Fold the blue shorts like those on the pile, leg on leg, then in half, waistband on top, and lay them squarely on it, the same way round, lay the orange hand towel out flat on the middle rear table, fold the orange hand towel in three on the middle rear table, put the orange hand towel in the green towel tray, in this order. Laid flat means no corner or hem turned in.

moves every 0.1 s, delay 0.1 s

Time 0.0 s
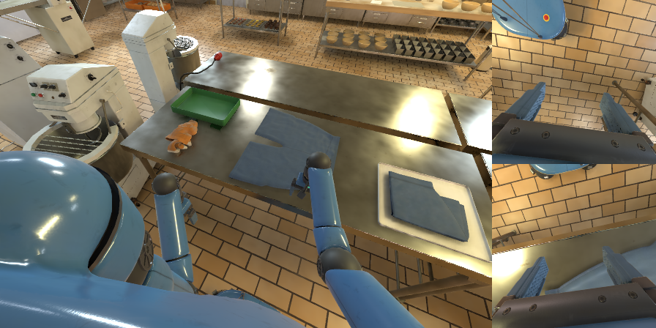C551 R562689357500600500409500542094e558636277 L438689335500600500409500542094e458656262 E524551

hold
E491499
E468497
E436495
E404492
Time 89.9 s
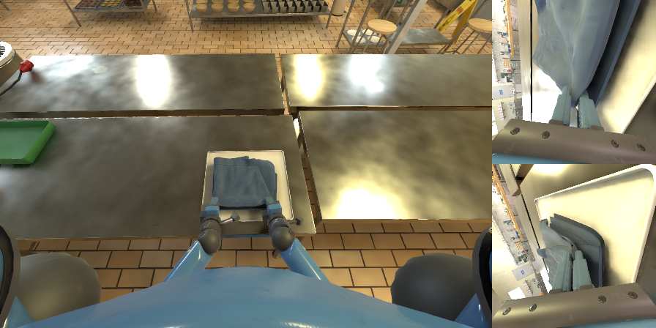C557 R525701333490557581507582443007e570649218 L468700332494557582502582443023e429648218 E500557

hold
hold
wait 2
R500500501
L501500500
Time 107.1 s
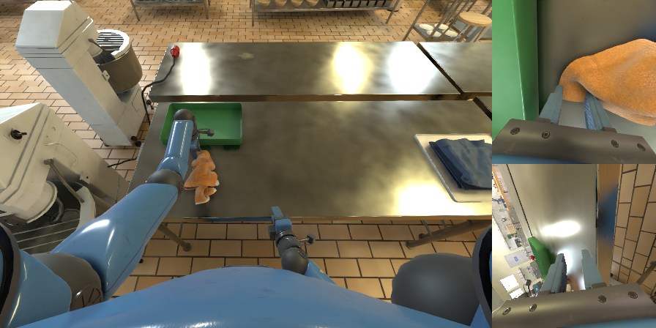C557 R529686315490557581507582443028e588640209 L442697390500600499495499400032e444625312 E500557

L500504498501500500490
L499504498500500500496
L499504498500500500490
L500504498
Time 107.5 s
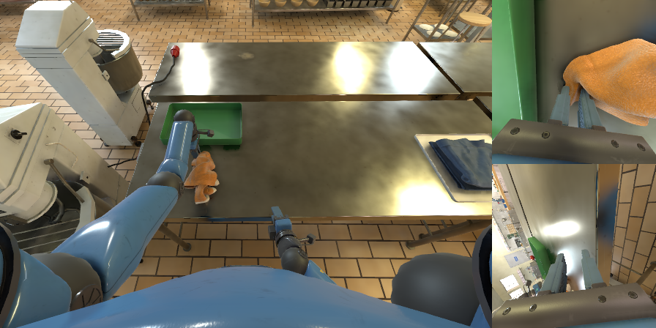C557 R529686315490557581507582443028e588640209 L442697390500600500495500400018e444627311 E500557

L500504498500500500494
L500504497500500500494
L500503496
L500503496
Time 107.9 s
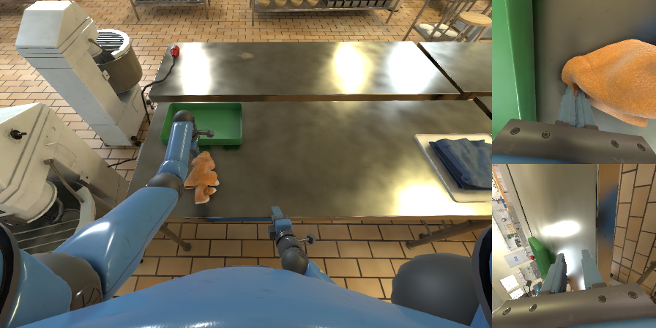C557 R529686315490558581507582443028e588640209 L442697389500600500495500400005e444628310 E500557

hold
L499503498499500500490
hold
hold
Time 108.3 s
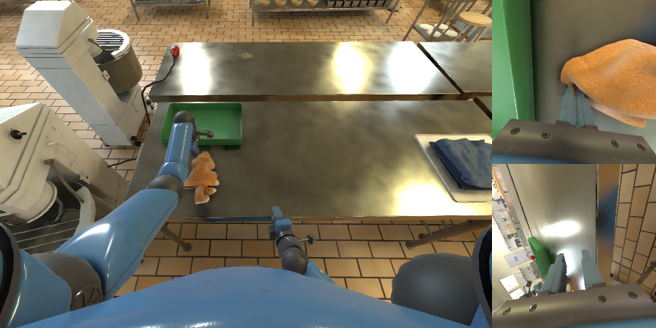C557 R529686315490558581507582443028e588640209 L442697388500600500495500400005e444628309 E500557

L500502499
R500495500e500496500 L500498499e500497499
R500487500e500487500 L500490499e500489499
R500480500e500481500 L500481499e500482499
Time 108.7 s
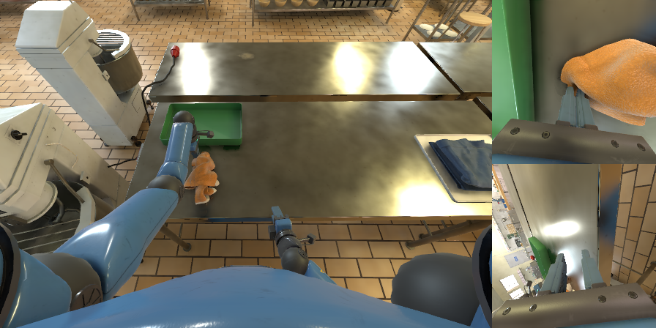C557 R529685314490558581507582443028e588640209 L442697388500600500495500400005e444629309 E500557

R500475500e500479500 L500474499e500480499
R500476499e500479500 L500476499e500481499
R500479499e500480500 L500479500e500480500
R500482500e500481500 L500481500e500480500
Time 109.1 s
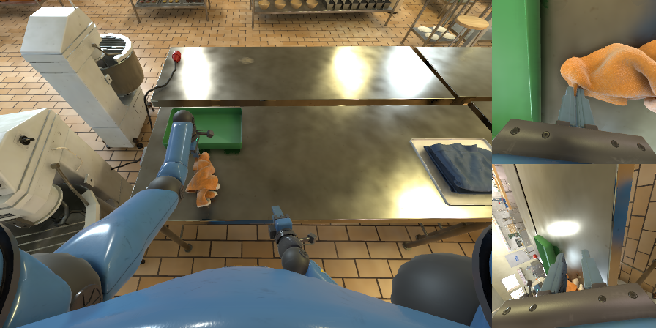C557 R529684314490558581507582443028e588641209 L442696388500600500495500400005e444630308 E500557

R500487501e499481501 L500486500e500480500
Re499489501 Le500488500
hold
hold
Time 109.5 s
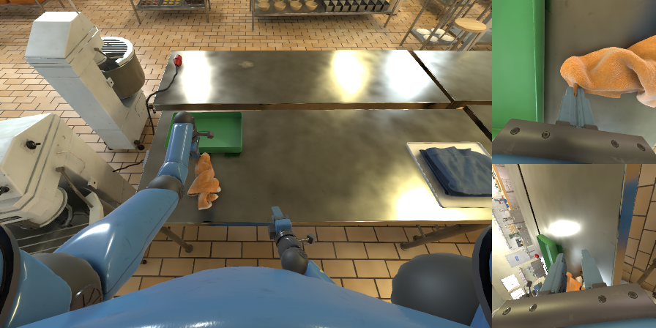C557 R529686315490558581507582443028e588640209 L442698388500600500495500400005e445628309 E500557

hold
hold
L500490497503500500500
L500480494506501500500
R500499499 L501474492507501500500
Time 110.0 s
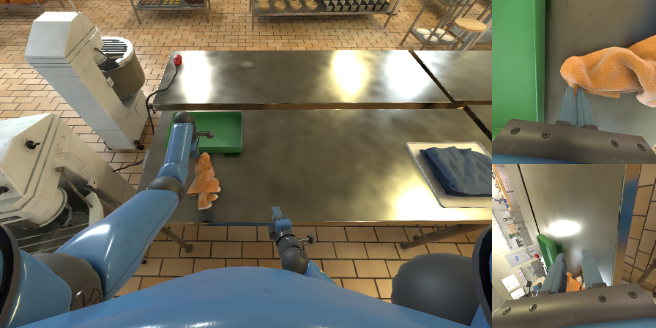C557 R529686314490558581507582443028e588640208 L442696387500600502495502400005e445630306 E500557

L502472491508500500500
L503470491509500500500
L503468491509500499500
L504465492510500499500
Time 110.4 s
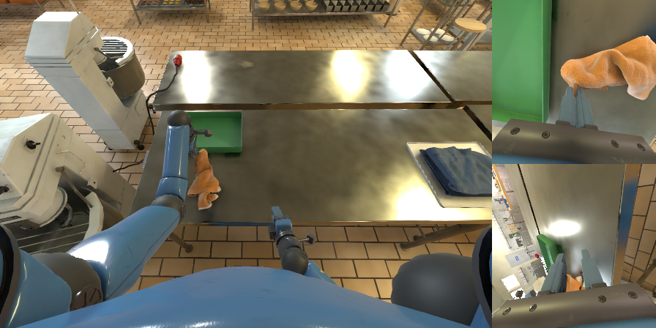C557 R529686315490558581507582443028e588640209 L442684384500599514495514401004e445638297 E500557

L504464493510500500500
L505462494511500500500
L506460495512500500500
L507459497512500500500
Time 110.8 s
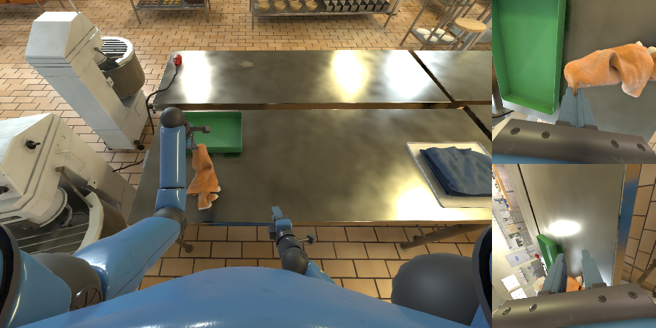C557 R529686314490558581507582443028e588640209 L444668380501596529495529405004e446643289 E500557

L508458499512500500500
L509457500512500500500
L511456500512500500500
L513455500512500499500
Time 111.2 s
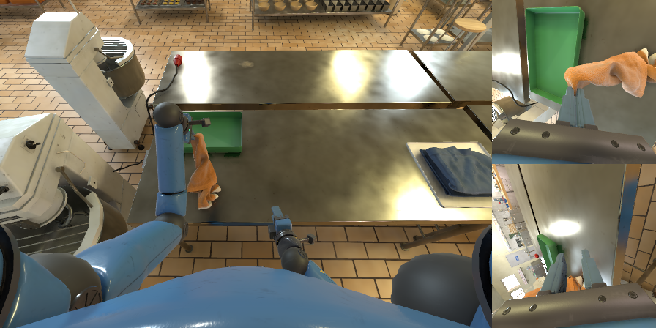C557 R529686314490558581507582443028e588640209 L448649379501589546495546412004e447644287 E500557

L514454500512500499500
L516454500513500500500
L516455500513500500500
L517456500512500500500
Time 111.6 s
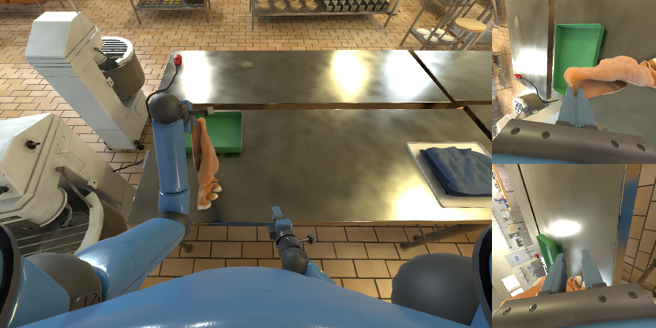C557 R529686314490558581507582443028e588640209 L454629379501578562495562422004e450643290 E500557

L517457501512500500500
L517457501512500500500
L517459501510500500500
L517461502509500500500
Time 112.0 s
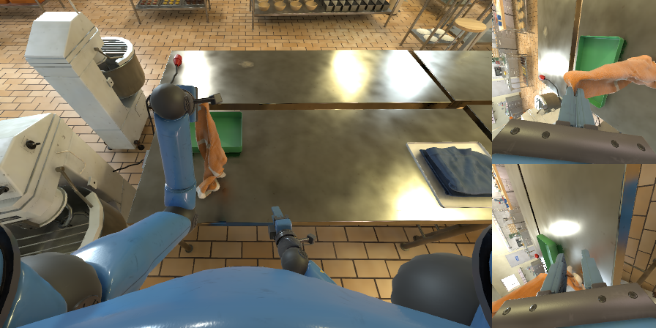C557 R529686314490558581507582443028e588640209 L461610379501566575495575434004e454639294 E500557

L517462503509501499500
L517464504509501499500
L516465504508500500500
L516467504508500500500
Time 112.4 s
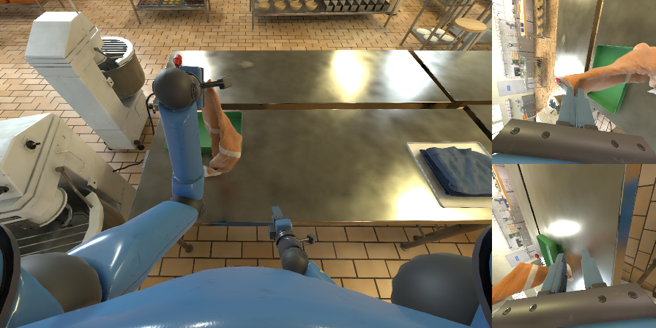C557 R529686314490558581507582443028e588640209 L469593381502556583495583444004e460634301 E500557

L516470504507500500500
L515473504507500500500
L514474504506500500500
L513477504506500500500
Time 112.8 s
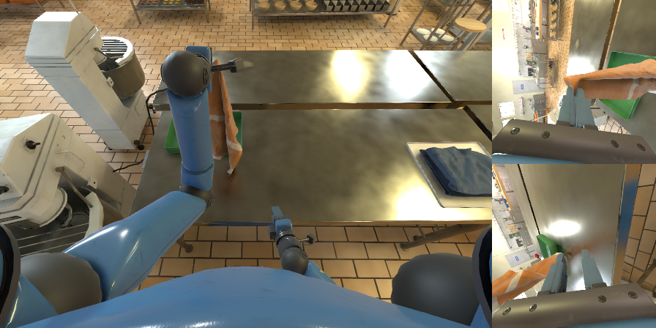C557 R529686314490558581507582443028e588640209 L476580382502547588495588453004e467628306 E500557

L511480503505500500500
L507488502503500500500
L502495501502500500500
L500499500
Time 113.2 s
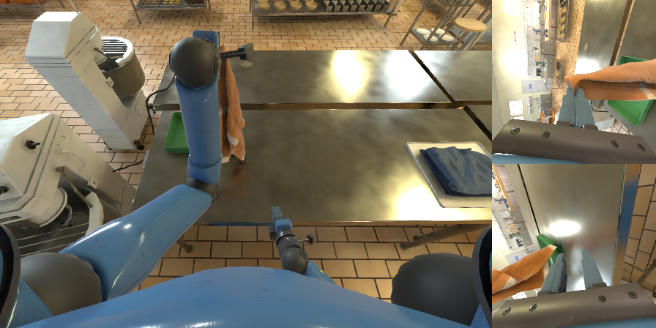C557 R529686314490558581507582443028e588640209 L481572384502541591495591459004e471624308 E500557

hold
hold
hold
hold
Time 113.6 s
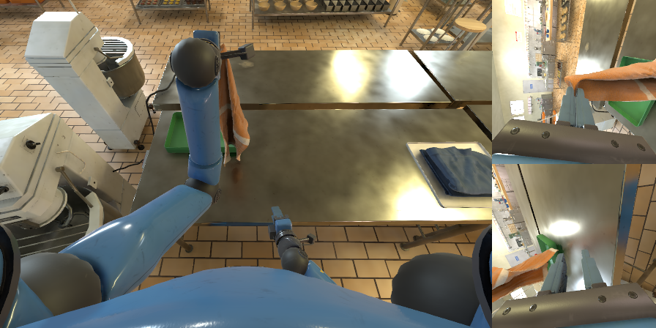C557 R529686314490558581507582443028e588640209 L481572384502540591495591460004e471624308 E500557

hold
hold
hold
hold
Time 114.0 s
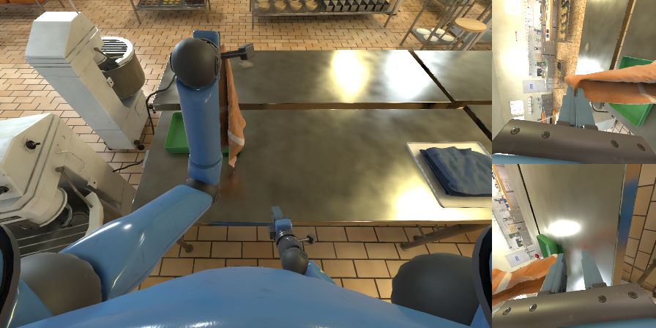C557 R529686314490558581507582443028e588640209 L481572384502540591495591460004e471624308 E500557

hold
hold
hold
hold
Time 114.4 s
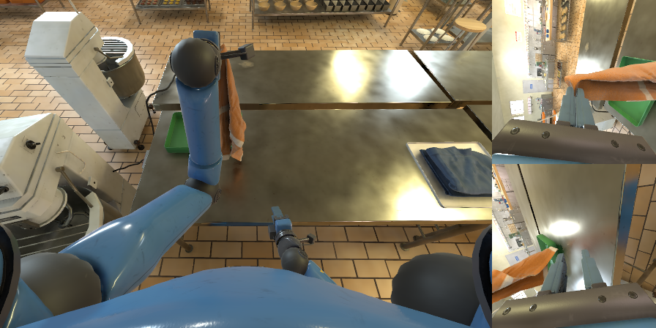C557 R529686314490558581507582443028e588640209 L481572384502540591495591460004e471624308 E500557

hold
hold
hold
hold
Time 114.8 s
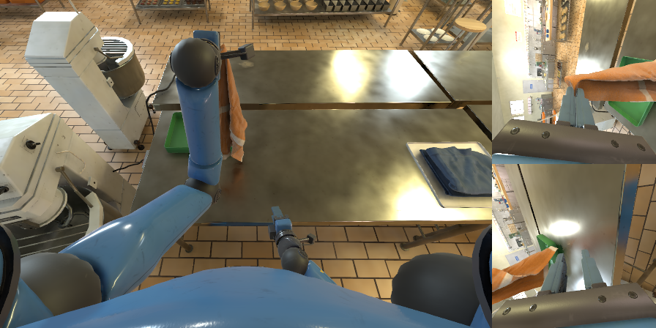C557 R529686314490558581507582443028e588640209 L481572384502540591495591460004e471624308 E500557

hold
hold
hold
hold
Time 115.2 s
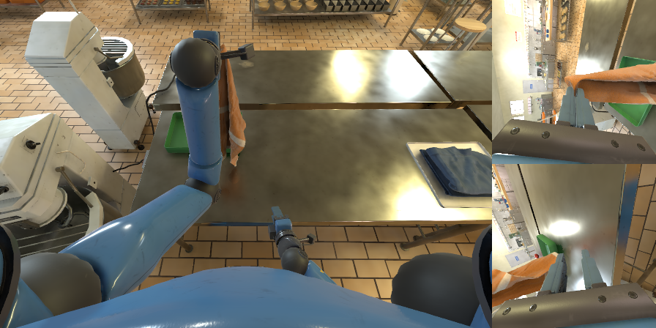C557 R529686314490558581507582443028e588640209 L481572384502540591495591460004e471624308 E500557

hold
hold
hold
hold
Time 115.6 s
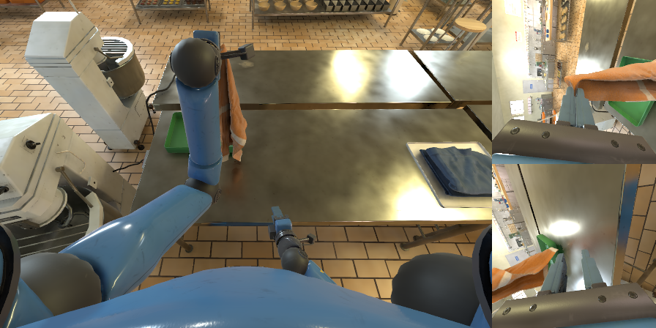C557 R529686314490558581507582443028e588640209 L481572384502540591495591460004e471624308 E500557

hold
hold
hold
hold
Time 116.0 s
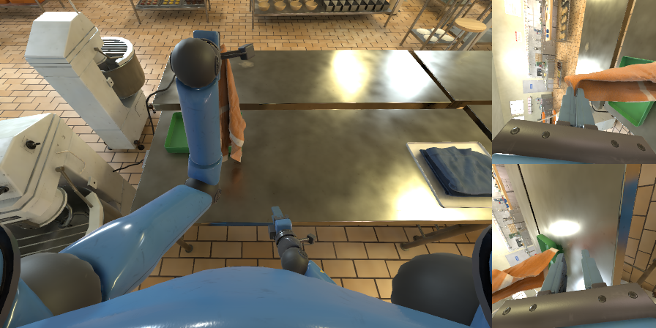C557 R529686314490558581507582443028e588640209 L481572384502540591495591460004e471624308 E500557

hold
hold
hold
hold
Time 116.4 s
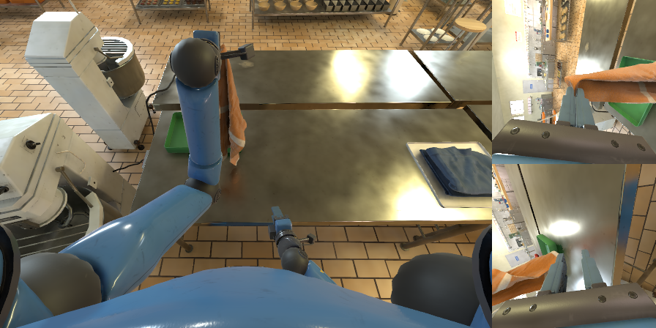C557 R529686314490558581507582443028e588640209 L481572384502540591495591460004e471624308 E500557

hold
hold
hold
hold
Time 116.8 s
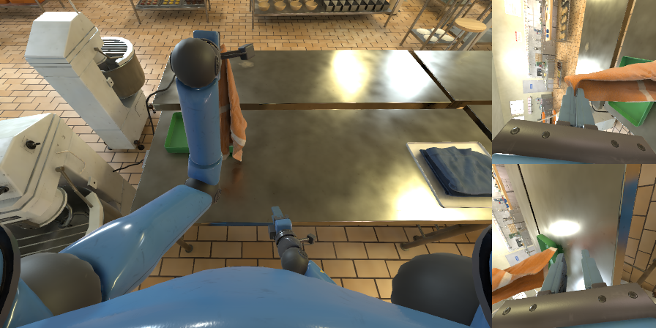C557 R529686314490558581507582443028e588640209 L481572384502540591495591460004e471624308 E500557

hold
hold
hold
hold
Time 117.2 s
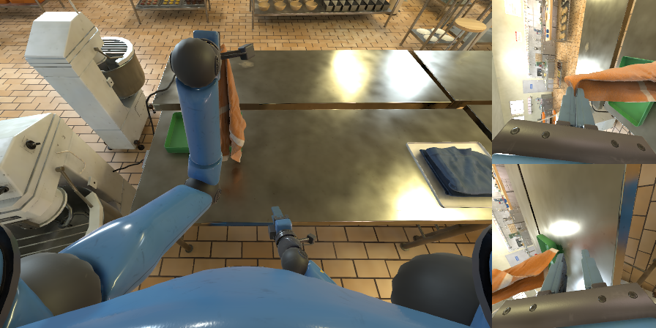C557 R529686314490558581507582443028e588640209 L481572384502540591495591460004e471624308 E500557

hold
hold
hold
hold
